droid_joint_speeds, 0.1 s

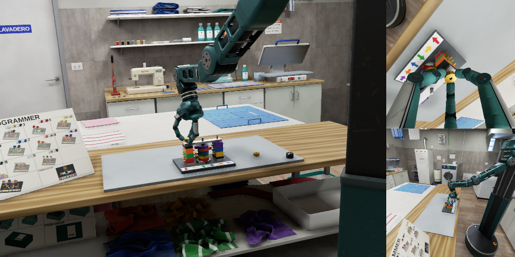R joints 33 48 37 -2 -108 -5, 530 -292 132, 26 -14 -96, 84 -45 29, 22, tips 0 -20 152, 16 9 152, -16 9 152. Torso joints 835. Base. Camera -143 789 473, 50 -83 -23, -86 -50 -5

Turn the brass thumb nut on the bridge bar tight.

[0.00, -0.01, 0.03, 0.80, 0.24, 2.14, 0.95, 0.000, 0.000, 0.000, 0.000, 0.000, 0.000, 0.000, 0.000, 0.000, 0.000, 0.000, 0.000, 0.00]
